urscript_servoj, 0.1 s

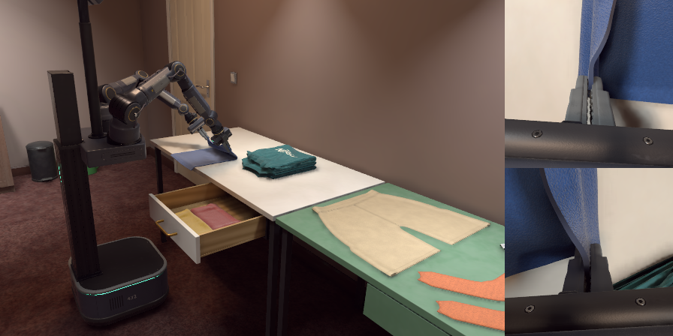R joints -26 72 -36 82 -119 -9 47, 648 -129 843, 50 1 -87, 87 1 50, 3. L joints 32 70 37 83 -46 16 -83, 633 117 857, 44 -53 -73, -86 -2 -51, 3. Torso joints 592. Base. Camera -423 -1982 1491, 52 78 -33, 84 -55 2
servoj([-0.4611, 1.2651, -0.6369, 1.4355, -2.0820, -0.1505, 0.8161]) # right
rq_move(247) # right
servoj([0.5537, 1.2245, 0.6521, 1.4403, -0.8062, 0.2756, -1.4535]) # left
rq_move(248) # left
set_torso([0.592])
set_base([0.000, 0.000, 0.0000])

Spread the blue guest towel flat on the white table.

servoj([-0.3086, 1.1782, -0.3766, 1.5304, -2.1105, 0.0810, 0.6622]) # right
rq_move(255) # right
servoj([0.5443, 1.1915, 0.5654, 1.5427, -0.8357, 0.1342, -1.4136]) # left
rq_move(253) # left
